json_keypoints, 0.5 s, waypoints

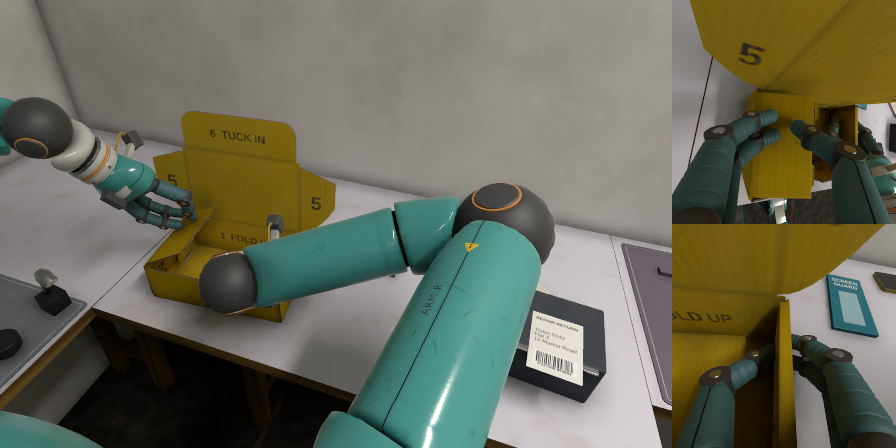R 552 -105 30, 79 -13 -60, -3 -98 17, 3, tips 0 -15 143, 12 7 147, -12 4 143. L 549 89 107, 42 -41 -81, -5 -90 43, 11, tips 0 16 145, 12 -15 146, -12 -11 145. Base. Camera 45 -250 537, 77 13 -62, 18 -98 2
{"right": {"points": [457.3, -89.7, 102.1, 551.9, -93.9, 27.6, 551.2, -116.9, 31.6], "thumb": [0.0, -15.1, 143.1], "index": [11.5, 6.7, 146.6], "middle": [-11.5, 4.1, 143.4]}, "left": {"points": [498.6, 137.5, 204.4, 548.6, 74.7, 113.9, 550.1, 102.8, 100.6], "thumb": [0.0, 15.6, 145.1], "index": [11.5, -14.6, 146.2], "middle": [-11.5, -10.6, 145.0]}, "base": [0.0, 0.0, 0.000]}

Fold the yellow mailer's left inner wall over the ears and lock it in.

{"right": {"points": [457.4, -89.8, 89.1, 555.1, -96.9, 19.1, 554.4, -116.6, 22.9], "thumb": [0.0, 5.3, 133.0], "index": [11.5, -14.4, 135.7], "middle": [-11.5, -8.1, 137.1]}, "left": {"points": [499.4, 119.7, 206.3, 550.5, 73.9, 106.3, 552.1, 108.7, 97.6], "thumb": [0.0, 16.2, 144.9], "index": [11.5, -15.4, 146.4], "middle": [-11.5, -16.2, 146.5]}, "base": [0.0, -0.1, 0.000]}
